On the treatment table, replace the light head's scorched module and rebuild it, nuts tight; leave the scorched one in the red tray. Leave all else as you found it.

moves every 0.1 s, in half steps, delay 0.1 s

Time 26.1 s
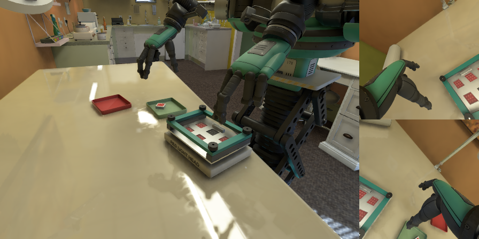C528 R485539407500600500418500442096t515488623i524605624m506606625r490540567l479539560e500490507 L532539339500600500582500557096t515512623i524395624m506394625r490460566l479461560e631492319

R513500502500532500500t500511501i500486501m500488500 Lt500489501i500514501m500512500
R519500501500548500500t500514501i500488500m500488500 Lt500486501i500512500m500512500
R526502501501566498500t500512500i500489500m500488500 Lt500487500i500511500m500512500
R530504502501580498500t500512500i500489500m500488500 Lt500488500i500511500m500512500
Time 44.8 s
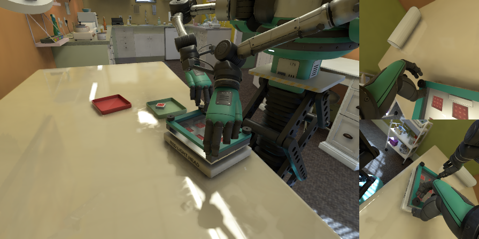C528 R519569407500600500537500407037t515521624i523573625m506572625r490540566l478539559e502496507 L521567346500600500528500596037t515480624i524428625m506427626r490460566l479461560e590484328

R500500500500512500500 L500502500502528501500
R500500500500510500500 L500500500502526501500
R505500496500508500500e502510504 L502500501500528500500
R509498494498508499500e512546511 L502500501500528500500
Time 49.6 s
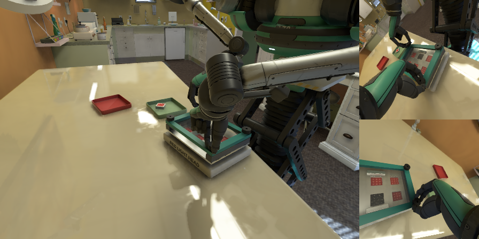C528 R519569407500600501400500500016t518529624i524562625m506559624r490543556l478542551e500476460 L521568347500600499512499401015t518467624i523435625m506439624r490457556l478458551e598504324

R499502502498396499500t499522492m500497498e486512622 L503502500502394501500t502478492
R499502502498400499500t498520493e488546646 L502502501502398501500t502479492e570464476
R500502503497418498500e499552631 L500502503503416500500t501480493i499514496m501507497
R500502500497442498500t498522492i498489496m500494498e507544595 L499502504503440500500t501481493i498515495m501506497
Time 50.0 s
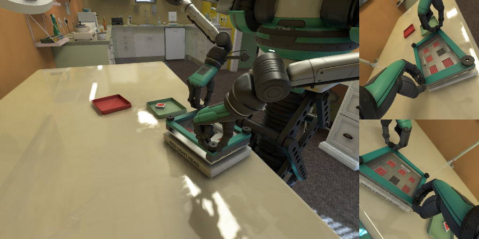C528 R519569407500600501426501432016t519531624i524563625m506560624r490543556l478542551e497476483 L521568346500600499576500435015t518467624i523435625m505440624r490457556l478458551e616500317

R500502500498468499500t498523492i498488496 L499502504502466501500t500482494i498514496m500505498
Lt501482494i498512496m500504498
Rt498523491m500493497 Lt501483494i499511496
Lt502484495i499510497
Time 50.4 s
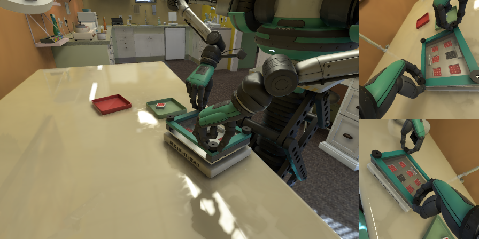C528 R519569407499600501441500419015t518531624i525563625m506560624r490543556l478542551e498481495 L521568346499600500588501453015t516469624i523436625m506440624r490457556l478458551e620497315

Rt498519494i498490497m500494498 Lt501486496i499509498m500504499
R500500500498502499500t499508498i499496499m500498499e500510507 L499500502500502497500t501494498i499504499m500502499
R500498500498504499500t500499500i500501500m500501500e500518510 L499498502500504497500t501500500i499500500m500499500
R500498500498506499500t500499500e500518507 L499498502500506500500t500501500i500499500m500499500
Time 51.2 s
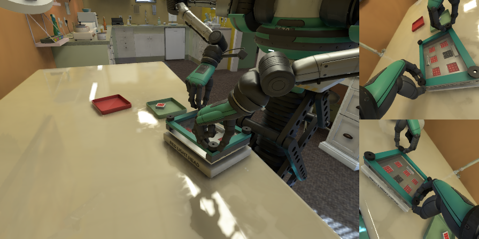C528 R519568408499600501431500427022t518528624i525566625m506563624r490543556l478542551e498485495 L521567346500600499581500442022t516472624i523433625m506437624r490457556l478458551e619497316

R500498500500586500500m500508501r500498506l500499504 L498500496501588498500t499507500i500495500m500492501r500502506l501502505
R498500499501600498500t498496500r500498504l501498506e492520392 L500502497501602498500r500501504
R500500497500604500500r500498506l501499503 L498502499500604500500r500502506
R500500500502606501500m500501500r500499505e506524404 L498500499500598500500m500499500l500500504
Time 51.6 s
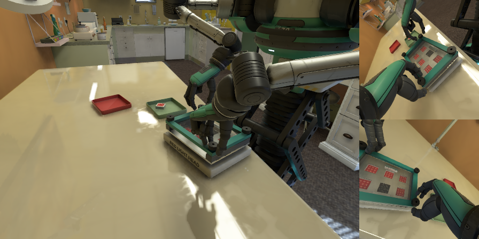C528 R519568407500600500402500482036t516521624i524573625m506572625r490541561l478540556e496489479 L521567346500600500530500405036t515479624i523427626m506428625r490458561l479461555e608502319

R502502501503606500500r500499505l500500502e513496409 L500500500500590500500l500500504
R502500501500606500500r500500502e518464415 L500498500498582499500r500500502
R500498500500606500500r500500501e523444426 L501498498498578499500
R500500500500606500500l500500501e520460443 L500500497498576499500r500500501
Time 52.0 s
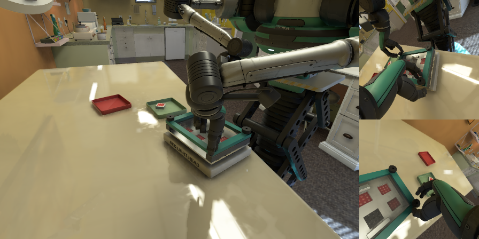C528 R519568408500600500417500556037t516521624i524573625m506572625r490540566l478540558e498489460 L521567347499600501466501406037t515479624i523427626m506427625r490459565l478461559e591503329

R500498500500606500500 L500500497497574500500
R500500500501606498500l500499501 L498502499496574499500
R498498499500606497500e496522509 L497498498497574498500
R500500500498604499500l501499501 L498498499498574499500
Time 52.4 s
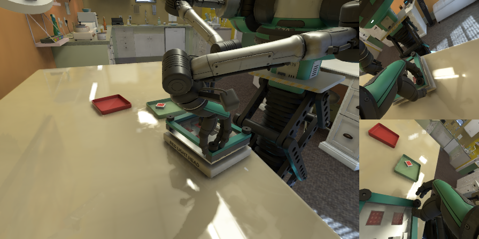C528 R519568407500600500482500598037t515521624i524573625m506573625r490540566l478540559e500486453 L521567347500600501422500438037t515480624i523427626m506427625r490460566l478461559e580503338

R500500500500604500500 L500498500499572502500
R502500501500604500500 L501500498498572499500
R500498500498604499500 L501500498498574499500
R500500500498604499500 L500500500500574500500
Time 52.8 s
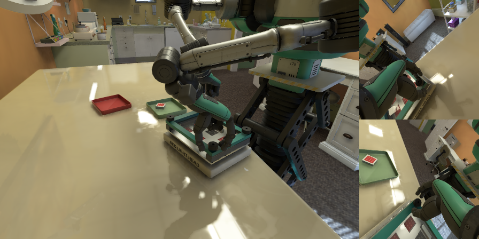C528 R519568407500600500556500583037t515521624i524573625m506573625r490540566l479539560e498491459 L521567346500600501401500487037t515480624i523427626m506427625r490460566l478461559e575500344

R500500500498606499500 L499498502500574500500
R502498501498604499500 L500498500500576500500
R502498501500604500500 L502498501500582500500
R502500501499604502500 L502500501500592500500
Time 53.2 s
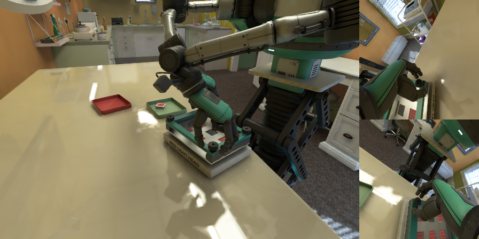C528 R519568407500600500598500519037t515521624i524573625m506573625r490540566l479539560e496493474 L521567346500600500410500543037t515480624i523427626m506427625r490460566l478461559e575496343

R502500501497604500500 L500500503500600500500
R502500501497604500500 L502500501500604500500
R502502501497604500500 L502498501501604498500
R503502500497596500500 L503498502501598498500
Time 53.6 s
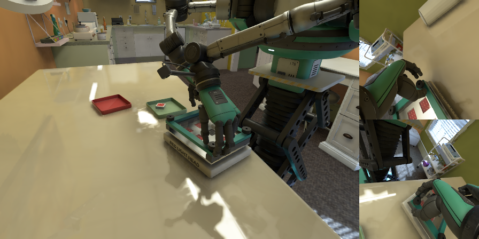C528 R519568408500600501583501444037t515521624i524573625m506573625r490540566l479539560e498493494 L521567346500600500463500593037t515480624i523427626m506427625r490460566l478461559e580489336

R503502500499586502500 L503498502502590501500e551480458
R503500500500572500500 L502500501502576501500
R504498498498544499500 L502500501500552500500
R503498500498520499500 L499500502500532500500
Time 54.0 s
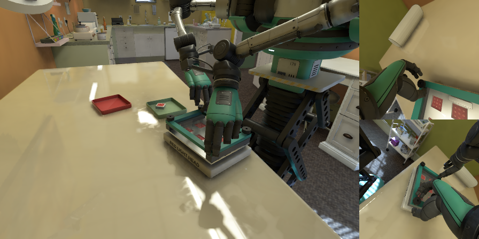C528 R519569408500600501538501408037t515521624i524573625m506573625r490540566l479539560e501490506 L521567346500600500524500597037t515480624i523427626m506427625r490460566l478461559e590484328

R500500500498510499500e501492506 L499502502500524500500
R500502500500508500500 L500500500500522500500
R500500500500508500500 L501498498500522500500
R504500498500508500500 L503500500502522501500
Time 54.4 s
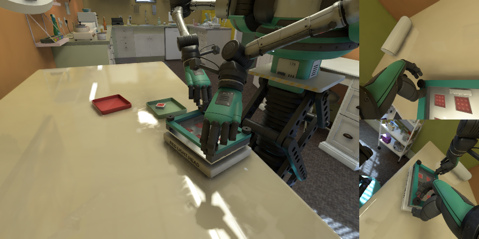C528 R519569407500600500530500405037t515521624i524573625m506573625r490540566l479539560e502489507 L521567346500600499542500591037t515480624i523427626m506427625r490460566l478461559e594482326

R513498492498504499500e505540511 L502500501502522501500
R513498492498504499500e514578522 L500500503500524500500
R495502504500510500500e524584532 L500500500500526500500
R486502510500510503500e520550524 L500502500500554500500
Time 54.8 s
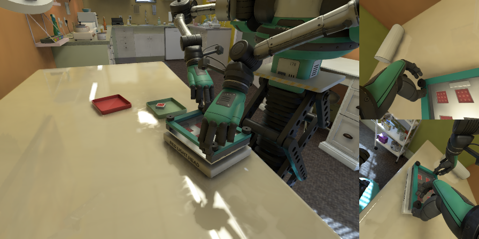C528 R521569406501600499526499403037t515521624i524573625m506573625r490540566l479539560e503497509 L521567346500600500558500582037t515480624i523427626m506427625r490460566l478461559e597481324

L502502501501582498500
L503502502502578501500
L503502500502556501500e545516481
L500502500502530501500
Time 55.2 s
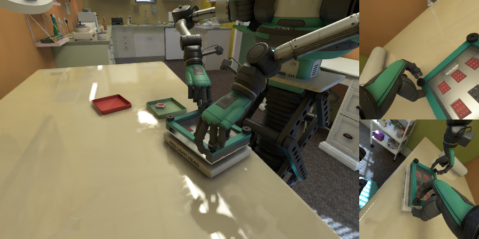C528 R519569407499600500523500403037t515521624i524573625m506573625r490540566l479539560e506503512 L521568347500600499590500544037t515479624i523427626m506427625r490460566l478461559e607479320

hold
hold
L500502500500500500500t499499500
Lt499499500
Rt500502500i500498500m500498500 Lt499497500i500503500m500502500
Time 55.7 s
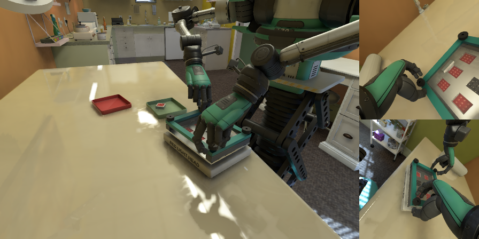C528 R519569407499600500523500403037t515521624i524573625m506573625r490540566l479539560e505504512 L521568347500600500593500535037t515480624i523427626m506427625r490460566l478461559e610482318

Rt500508500i500493500m500492500 L500502497500498500500t499492500i500508500m500508500
Rt500503500i500497500m500497500 L500502497500496500500t500494500i500506500m500505500
R498500499t500509498i499496499m500496498r500500499l500500499 L500502497500492500500t500492498i500503499m500503499r500500499
Rt499502500i500497500m500497500r500500501l500501500 L498502499499490502500t501483496i499507498m500506498r500500497l501500498
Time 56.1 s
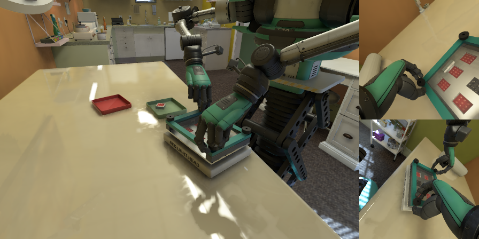C528 R519569407499600500523500403027t516526624i524568625m506568625r490540566l479539560e505504512 L521568346500600500593500537027t515475625i523434626m506433625r490460566l478461559e610482318

Rt499503500i500496500m500496500l500501500 L497502498499478502500t502475492i499511497m500511496
R498498499t499496501m500497501r500500501l500500501 L497500498500462500500t502476492i499511497r500500497l501500497
Rt500499500i500498500m500499500 L495500497498436499500t503477492i499510497m500507497r500500497
R497500498501498498500t501510498i499496499m500496499r500500498l500500499 L493500495498410499500t504477492l501500498
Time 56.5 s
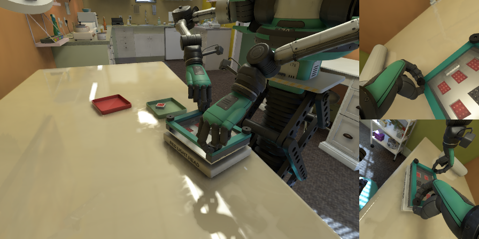C528 R519569407499600500523500403023t515527624i524564625m506564625r490540567l479539560e505504512 L521568346500600501583499556016t514469623i524438624m506439623r490460563l479461557e608483319

R498500499501484498500t502521494i499492497m500492496r500500497l500500497 L492500494497396500500t505477492r500500497l500500498
R498500499500466500500t502523493i499490497m500490496l501500497 L493500493497392500500m499506498l500500498e420520544
R497500498499442502500t501519494i499491497m500491496r500500497l501500497 L493500493497394500500r500499497l500500498
R497500498500420500500i498490497r500500497 L491500491497398500500t508476491r500499497l500499498
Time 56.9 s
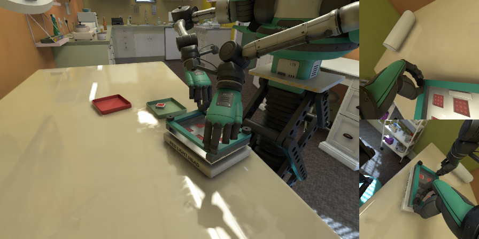C528 R519569408500600500540500408017t515531624i524563625m506563624r490540564l479539557e505504511 L521568347500600501523499597016t512470624i523439624m506440623r490460560l479460554e594487325

R497502498502404501500t501515495i498491497m499492497r500500497l501500498 L494500491497398500500
R497502498502396501500t501517494i498490497m499491496r500500497l500500498 L494500491497394500500e447524548
R496500499500394500500t502520493i498488497m499489496r500500497l500500498 L492500490498392499500t509475491i499507498r500499499l500499498e451516549
R496502499500394500500t502521492i498487496m500489495l500500498 L492500490498394499500
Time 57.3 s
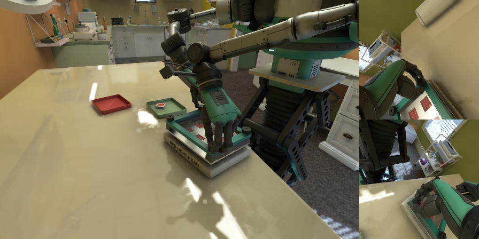C528 R519569407500600500590500456016t515532623i524564625m506563625r491540560l479540555e500506498 L521568347500600501450499587016t511470623i523439624m506439623r490459557l478459552e582493335

R497502500502394501500m500488495r500501497l500501498 L495500489497400500500
R496502499500392503500l500501498 L496500488497408500500t511476491i499508497r499499499e478514528
R494502501500392503500 L496500488497416500500e481508523
R494502501502394504500 L496500488497420500500e487514515
